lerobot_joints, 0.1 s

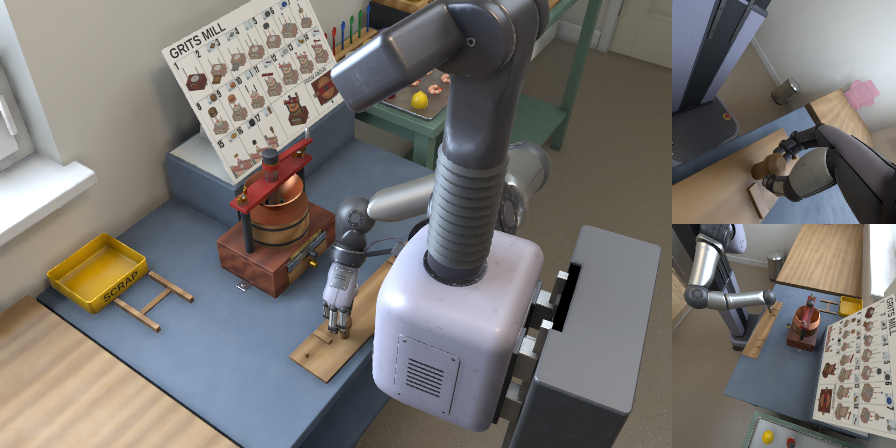R joints 153 110 -5 121 -87 -60 -77, 276 -200 812, 0 -1 -100, -8 100 -1, 23, tips 12 21 104, 20 57 106, 5 57 105, -8 34 53. Torso joints 817. Base. Camera -55 506 1795, 32 -65 -69, -90 -44 -1
{"j1.pos": 153.5, "j2.pos": 110.1, "j3.pos": -5.3, "j4.pos": 121.4, "j5.pos": -86.8, "j6.pos": -60.3, "j7.pos": -77.4, "grip.pos": 29, "thumb_x.pos": 12.3, "thumb_y.pos": 20.9, "thumb_z.pos": 104.4, "index_x.pos": 20.0, "index_y.pos": 57.0, "index_z.pos": 105.6, "middle_x.pos": 5.2, "middle_y.pos": 56.7, "middle_z.pos": 105.4, "ring_x.pos": -8.4, "ring_y.pos": 33.8, "ring_z.pos": 52.8, "t1.pos": 816.8, "forward.pos": 0.0, "left.pos": 0.0, "turn_left.pos": 0.0}

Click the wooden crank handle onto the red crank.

{"j1.pos": 151.4, "j2.pos": 108.2, "j3.pos": -2.2, "j4.pos": 123.0, "j5.pos": -85.1, "j6.pos": -60.1, "j7.pos": -76.5, "grip.pos": 10, "thumb_x.pos": 13.6, "thumb_y.pos": 37.8, "thumb_z.pos": 99.9, "index_x.pos": 19.0, "index_y.pos": 47.1, "index_z.pos": 102.5, "middle_x.pos": 5.1, "middle_y.pos": 47.7, "middle_z.pos": 101.5, "ring_x.pos": -8.4, "ring_y.pos": 33.8, "ring_z.pos": 50.9, "t1.pos": 816.8, "forward.pos": 0.0, "left.pos": 0.0, "turn_left.pos": 0.0}
